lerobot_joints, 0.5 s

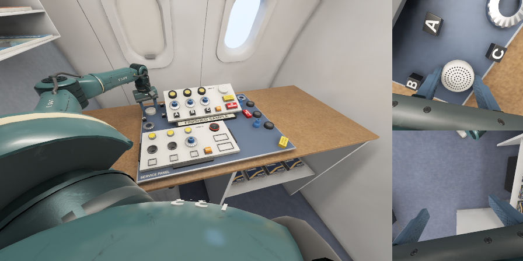R joints 100 108 -77 129 -78 109 -125, 243 -440 202, 1 0 -100, 54 84 0, 110. L joints 71 75 -78 64 -92 82 -128, 433 603 39, 0 0 -100, -90 44 0, 57. Torso joints 362. Base. Head 36 45. Camera 95 47 472, 58 41 -71, 58 -81 0
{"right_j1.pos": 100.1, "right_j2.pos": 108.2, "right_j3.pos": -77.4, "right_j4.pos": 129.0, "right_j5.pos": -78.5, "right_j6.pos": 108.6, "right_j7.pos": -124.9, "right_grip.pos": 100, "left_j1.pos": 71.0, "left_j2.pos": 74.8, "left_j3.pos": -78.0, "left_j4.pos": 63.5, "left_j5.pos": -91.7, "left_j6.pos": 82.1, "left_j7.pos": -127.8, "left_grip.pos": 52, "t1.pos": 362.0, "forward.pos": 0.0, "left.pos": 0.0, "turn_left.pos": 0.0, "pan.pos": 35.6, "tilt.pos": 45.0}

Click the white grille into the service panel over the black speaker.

{"right_j1.pos": 100.1, "right_j2.pos": 108.2, "right_j3.pos": -77.4, "right_j4.pos": 129.1, "right_j5.pos": -78.5, "right_j6.pos": 108.6, "right_j7.pos": -124.9, "right_grip.pos": 100, "left_j1.pos": 73.1, "left_j2.pos": 78.0, "left_j3.pos": -76.6, "left_j4.pos": 70.2, "left_j5.pos": -91.9, "left_j6.pos": 85.7, "left_j7.pos": -123.3, "left_grip.pos": 42, "t1.pos": 362.0, "forward.pos": -0.1, "left.pos": -0.2, "turn_left.pos": 0.0, "pan.pos": 35.6, "tilt.pos": 45.0}
